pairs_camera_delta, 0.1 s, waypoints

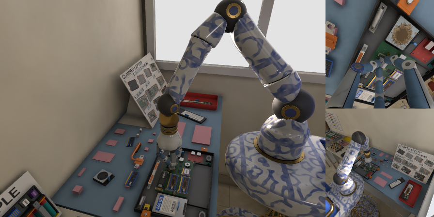R 27 207 792, 3 87 48, 97 9 -23, 13, tips 0 -6 145, 18 9 146, -16 7 146. Base. Camera 1401, 0 -87 -50

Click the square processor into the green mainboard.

position x=+0 y=+5 z=+3 grip=-13 thumb thumb_x=+0 thumb_y=+3 thumb_z=-2 index index_x=-8 index_y=-3 index_z=-3 middle middle_x=+8 middle_y=-2 middle_z=-3 | base forward=+0 left=+0 turn_left=+0.0
